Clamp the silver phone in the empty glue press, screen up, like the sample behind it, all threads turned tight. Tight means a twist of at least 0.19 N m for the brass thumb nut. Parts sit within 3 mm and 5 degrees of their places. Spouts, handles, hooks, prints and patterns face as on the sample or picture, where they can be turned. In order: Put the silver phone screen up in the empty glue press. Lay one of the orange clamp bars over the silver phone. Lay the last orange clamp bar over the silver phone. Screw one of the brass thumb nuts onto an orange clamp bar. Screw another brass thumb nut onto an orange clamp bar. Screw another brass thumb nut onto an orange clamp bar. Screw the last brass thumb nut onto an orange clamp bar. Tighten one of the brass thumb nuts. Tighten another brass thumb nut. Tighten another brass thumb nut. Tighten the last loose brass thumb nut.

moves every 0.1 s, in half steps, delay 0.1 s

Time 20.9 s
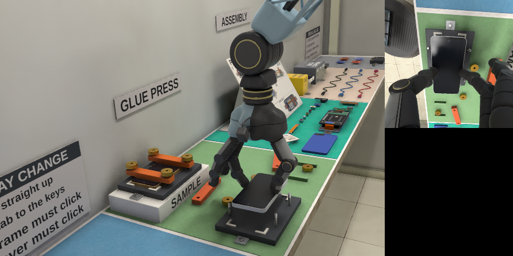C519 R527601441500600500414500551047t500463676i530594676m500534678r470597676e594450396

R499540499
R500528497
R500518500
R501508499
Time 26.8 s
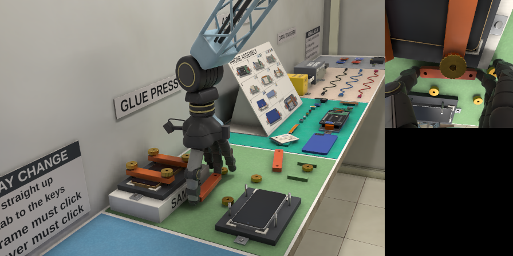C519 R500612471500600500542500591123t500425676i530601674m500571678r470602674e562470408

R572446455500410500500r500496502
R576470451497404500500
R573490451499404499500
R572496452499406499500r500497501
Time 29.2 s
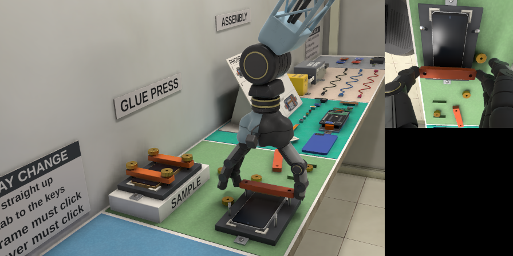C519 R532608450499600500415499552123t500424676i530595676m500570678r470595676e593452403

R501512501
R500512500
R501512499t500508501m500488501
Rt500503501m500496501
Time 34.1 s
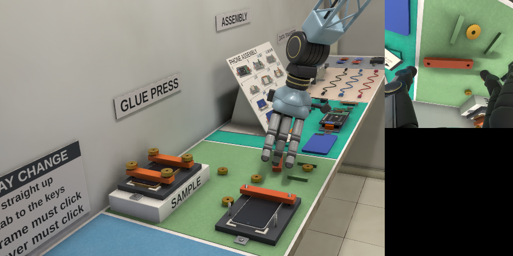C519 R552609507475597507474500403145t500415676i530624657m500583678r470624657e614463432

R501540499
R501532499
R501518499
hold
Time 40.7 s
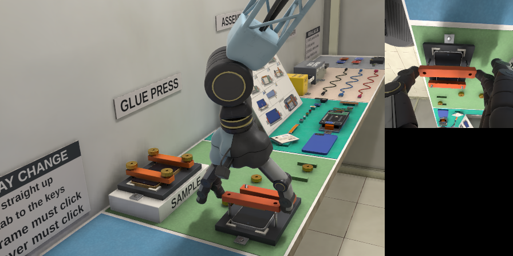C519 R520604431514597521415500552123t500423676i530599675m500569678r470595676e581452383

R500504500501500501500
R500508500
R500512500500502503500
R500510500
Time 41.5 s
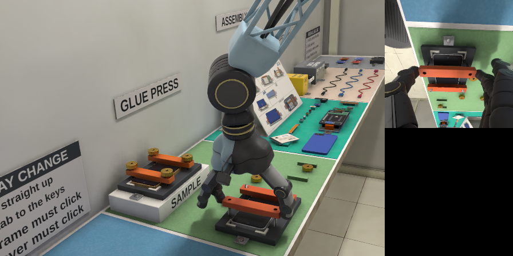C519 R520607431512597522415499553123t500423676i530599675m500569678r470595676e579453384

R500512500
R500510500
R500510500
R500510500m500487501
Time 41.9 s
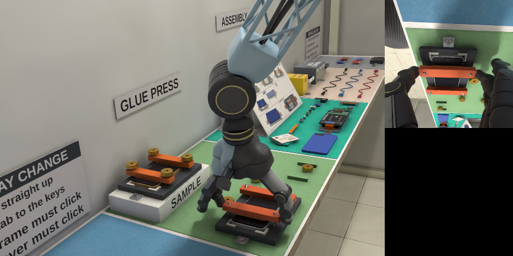C519 R520610431512597522415499553123t500423676i530599675m500569678r470595676e577454384

R500508500t500504501m500494501
R500502500t500499500m500500501
R500498500m500501500
R500496500t500499500
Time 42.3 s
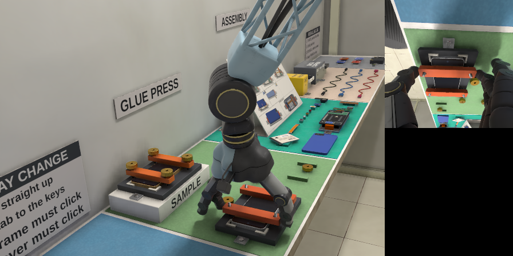C519 R520611431512597522415499553126t500422676i530599675m500571678r470595676e576454385

Rm500501500
Rt500498501m500502500
Rt500494501i500505497m500507500r500505497
Rt500491501i500514491m500511500r500516491
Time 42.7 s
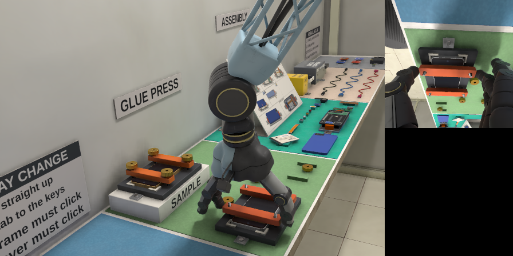C519 R520611431512597522415499553129t500420676i530599675m500573678r470595676e577454385

Rt500493500i500519487r500520489
Rr500519488
R500492500t500500499i500512491r500513490
R501482504500502500500t500500499i500508493m500499500r500509492
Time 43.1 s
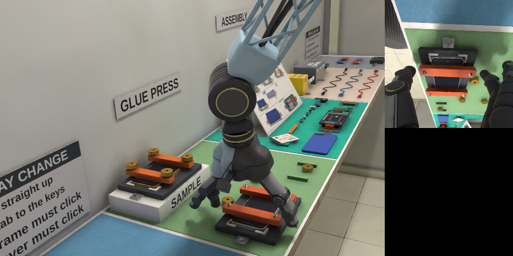C519 R520611431512597522415499553148t500412676i530618663m500583678r470617663e577454385

R504472515500506503500t500503500m500496500
R507468530499514504500t500506500m500492500
R511470547496522507500t500509500i500502499m500491500
R515476562496528510500t500510500m500490500
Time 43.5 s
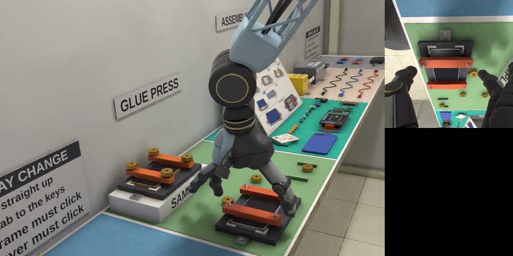C519 R521605435511597520419497559137t500417676i530624657m500577678r470621660e580452384

R518482573494534511500t500509500m500490500
R519488578494536511500t500508500m500489500
R519496580493538510500t500507500m500489500
R519500580493538510500t500507500m500489500
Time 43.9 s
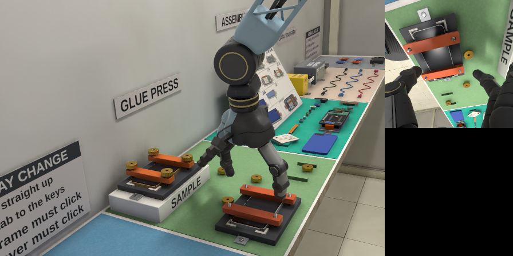C519 R525602449508599514435494576114t500427676i530625657m500564678r470621660e584452390

R519500580493538510500t500507500m500489500
R518502579493536510500t500508499m500488500
R519504578493536510500t500509499m500488500
R519508575493536507500t500510500m500488500
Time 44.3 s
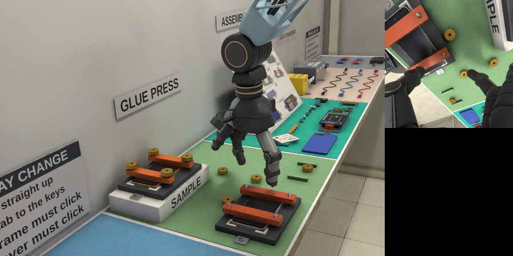C519 R528602465504600507458496591092t500435676i530625657m500550678r470621660e584454399

R518512568493532507500t500510500m500489500
R512518559494528506500t500510500m500489500
R510522544496522504500t500509500m500489500
R507524530497514503500t500509500m500495500
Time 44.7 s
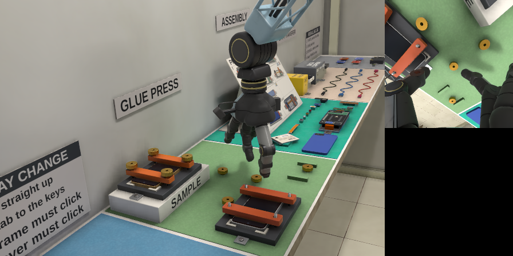C519 R532605479500600501481499598064t500448676i530625657m500535678r470621660e582459410

R504522518499508501500t500510500m500495500
R502518510t500511500
R500512503t500512500m500498500
Rt500508500
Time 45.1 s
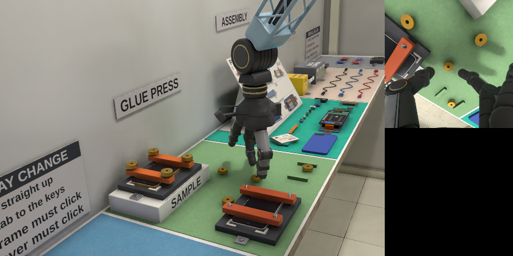C519 R532609482500600500485500599050t500457676i530625657m500531678r470621660e581461413

Rt500502499i500498501m500495498r500502498
Rt500502500i500499500m500500499r500503497
Rt500504500i500501499m500501500
R501512501t500503500i500501499m500498500
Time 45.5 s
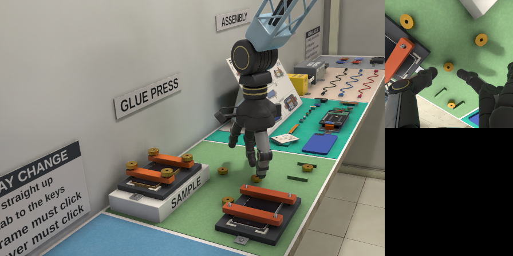C519 R532609482500600500485500599043t500463676i530623658m500529677r470621661e581462413

R501526501t500501500i500501500m500501501
R501536501t500502500
R500532500r500503497
R501522499t500502500
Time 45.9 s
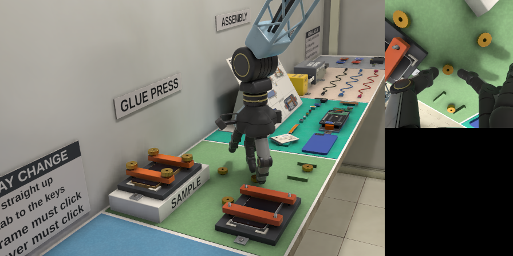C519 R532614482500600500485500599041t500466676i530625657m500530678r470621661e579463415

hold
Rr500503497
hold
Rm500499500r500506495
Rt500504500m500496500
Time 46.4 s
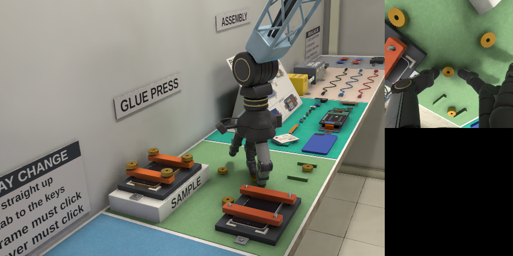C519 R533616482500600500485500599040t500467676i530625657m500530678r470618662e578464417

Rt500508500m500492500
Rt500510500m500490500
Rt500501500m500499500
Rt500504499i500498501m500494498r500499501
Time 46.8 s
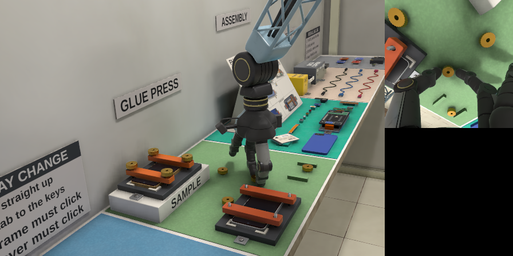C519 R533616482500600500485500599027t500473676i530625657m500524678r470624658e578464417

Rt500505498i500494505m500492497r500494505
Rt500506498i500493506m500491497r500490508
Ri500492506
Ri500492506r500492506
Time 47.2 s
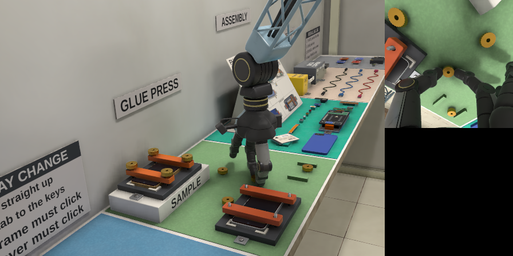C519 R533616482500600500485500599023t500475675i530619662m500521677r470617664e578464417

Ri500492506r500492505
Rt500505499i500492505r500492505
R496488490i500492505r500492505
R491474475500496500500i500492505r500492505
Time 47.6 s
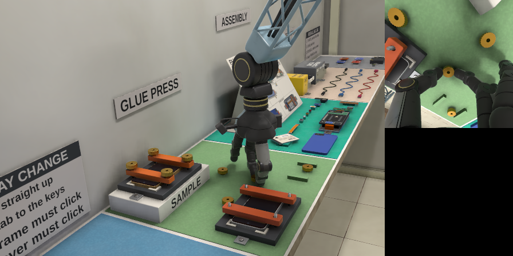C519 R533616482500600500485500599023t500475675i530610668m500521677r470608669e578464417

R481456448500490500500i500492505r500492504
R474446424500484500500
R471444413500482500500
R475450420500482500500r500496502
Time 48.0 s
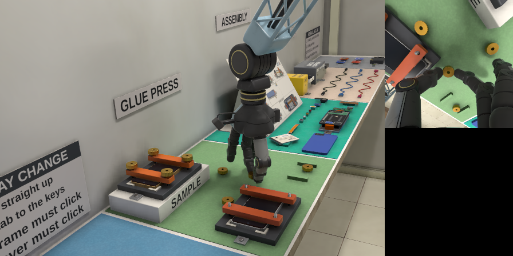C519 R529609472499600500479500598023t500475675i530601674m500521677r470599675e581459409

R481464439499486499500
R485476458499490499500
R491486477
R496494490
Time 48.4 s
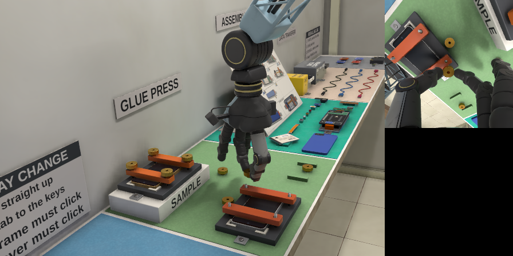C519 R525601459500600501469499595023t500475676i530599675m500521677r470595676e585454399

hold
hold
R496506499
R490514496
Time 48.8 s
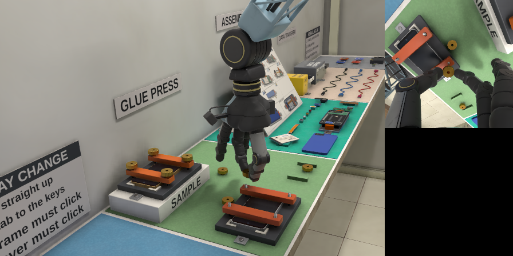C519 R524600458500600500468500595023t500475676i530599675m500521677r470595676e585454399

R489518494
R493516499
R499514499
R500514500
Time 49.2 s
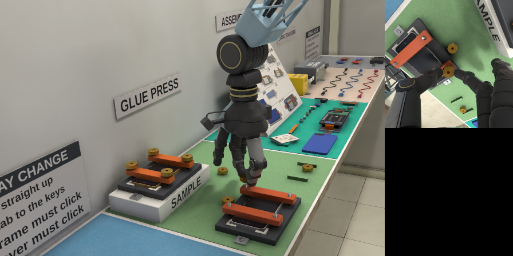C519 R522603457500600500468500595023t500475676i530599675m500521677r470595676e583455400

R500512500
R501508501500506500500
R501504501500540500500
R500500500500576500500
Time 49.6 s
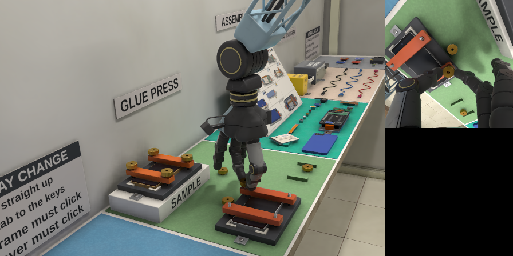C519 R522606457500600500469500595023t500475676i530599675m500521677r470595676e582456401

R499496499500596500500
R500494500500600500500
R500492500500576500500
R500494500500538500500
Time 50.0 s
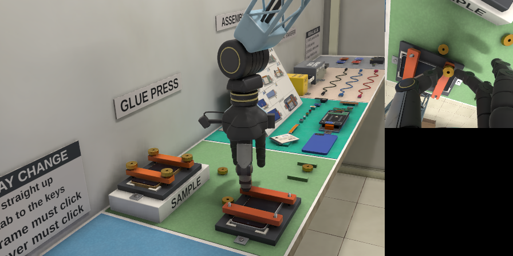C519 R523606457500600499529501596023t500475676i530599675m500521677r470595676e578456397

hold
hold
R500500500t500504499m500495499
Rt500501500m500499500
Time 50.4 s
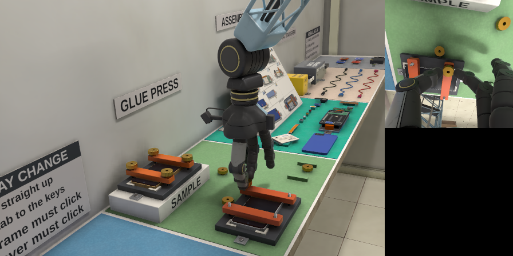C519 R522605457499600499545501589023t500475676i530599675m500521677r470595676e577456395

Rt500499500m500501500
R500502500
Rt500499500m500501500
R501502501t500499500m500501500
R504498507t500496500m500504500
R504494518t500493500i500509494m500507500r500511494
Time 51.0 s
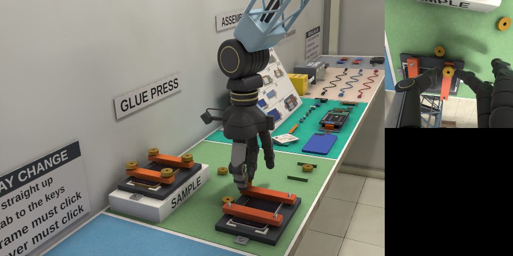C519 R522605457500600499545501590026t500473676i530599675m500523678r470595676e577456395

R493496533t500493499i500515491r500517491
R482498544t500495499i500519487m500505500r500517490
R492502551i500514490r500516489
R515500551t500502499i500509492r500512491
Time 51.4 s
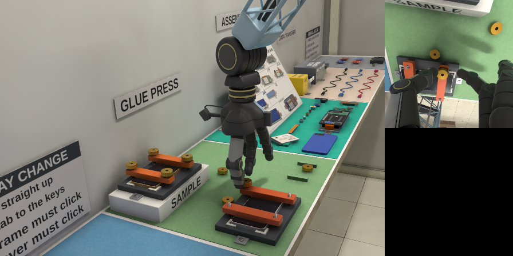C519 R521605462500600499544501590043t500463676i530615666m500529678r470610669e576458398

R539500532t500503499i500509492r500510492
R554502511t500505499i500505496r500506495
R559504479i500505496
R545502457t500500501
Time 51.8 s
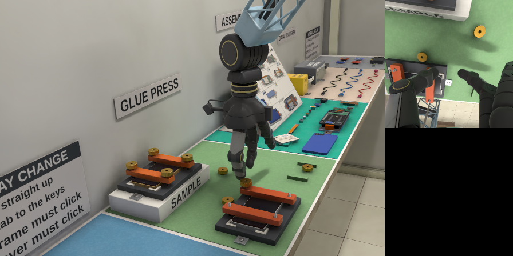C519 R528605469499600499546501589040t500468674i530622659m500531678r470623658e579457401

R511500449501498499500t500499502r500501499
R485502449i500502498
R461502465t500497502
R448502488t500496502
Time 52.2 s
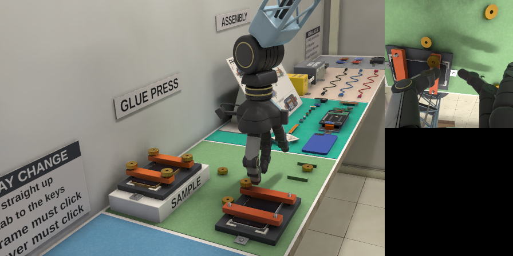C519 R530605460499600500545500589038t500469675i530623659m500531678r470623658e580455396

R446502518
R461504540r500502498
R489504551
R515502551t500502499
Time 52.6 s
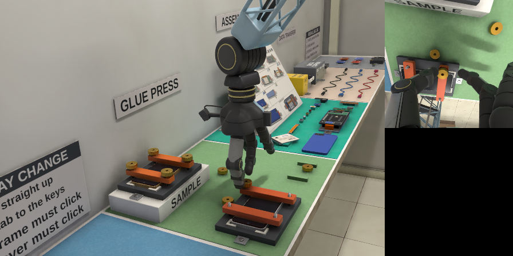C519 R521605462500600499544501590043t500464677i530623659m500531678r470623658e576458398

R540502533t500503499
R555504512t500504499
R559504479t500503499
R540502458
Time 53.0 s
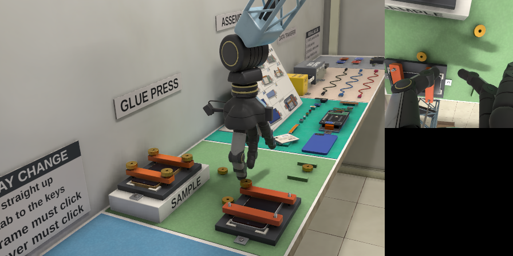C519 R526605470499600499546501589039t500469676i530623659m500531678r470623659e577458401

R511500449
R485500449t500496501
R463500467t500495501
R450502485
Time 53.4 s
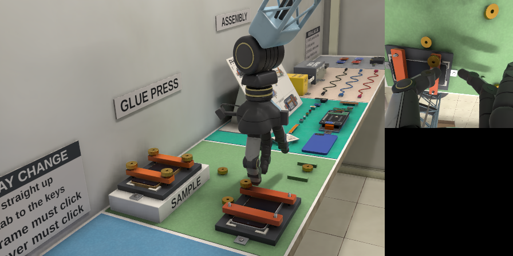C519 R530605460499600500545500589038t500470675i530623659m500531678r470623659e580455396

R462502499t500496501
R482502502
hold
hold
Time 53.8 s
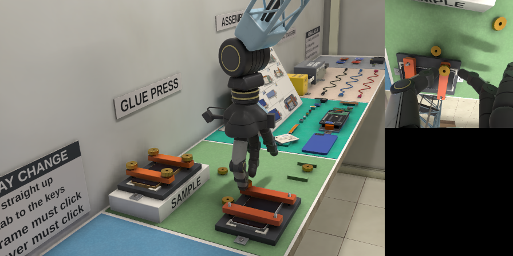C519 R523605459500600500544500590042t500465676i530623659m500531678r470623659e577456396

R488502519t500501500
R479502538
R491504552t500502500
R513504552t500504499
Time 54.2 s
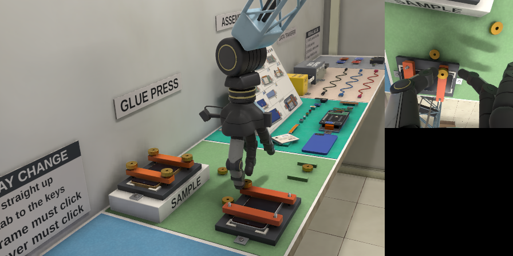C519 R521605462500600500544501590044t500464676i530623659m500531678r470623659e576458398

R540502533
R554502513t500505499
R552502492
R532500487
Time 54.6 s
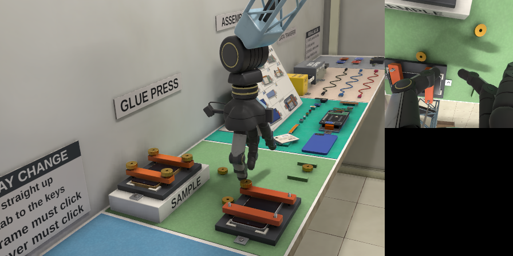C519 R526606470500600499545501589038t500469675i530623659m500531678r470623659e577459402

R514500491t500499500
hold
Rt500498500
hold
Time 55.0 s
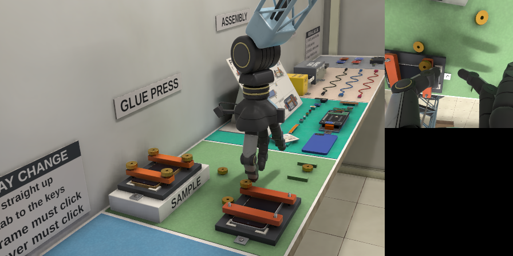C519 R531605468500600500545500590039t500469675i530623659m500531678r470623659e579457401

R499498499
R491478494t500499501
R479458488500502500500
R447458465500508500500
R416478446500512500500
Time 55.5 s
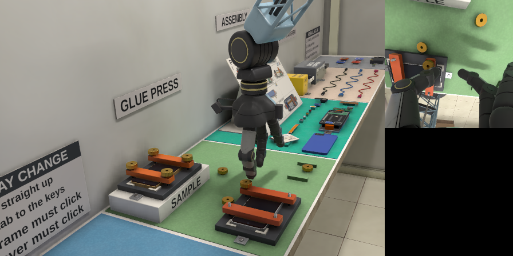C519 R529601467500600500545500589040t500467676i530623659m500531678r470623659e581456398

R412518445500510500500
R434550458500508500500
R466560478
R486546492
